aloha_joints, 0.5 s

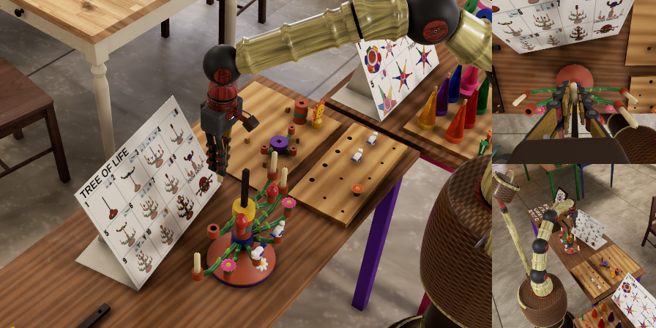R joints -46 30 20 63 0 66 36, 534 513 300, 1 0 -100, 17 -99 0, 11. Torso joints 271. Base. Camera -284 1311 1387, 49 -53 -69, -71 -71 4
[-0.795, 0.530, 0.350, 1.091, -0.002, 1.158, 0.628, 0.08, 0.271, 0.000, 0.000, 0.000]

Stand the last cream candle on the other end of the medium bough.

[-0.954, 0.580, 0.296, 1.010, -0.001, 1.245, 0.794, 0.06, 0.271, 0.000, 0.000, 0.000]
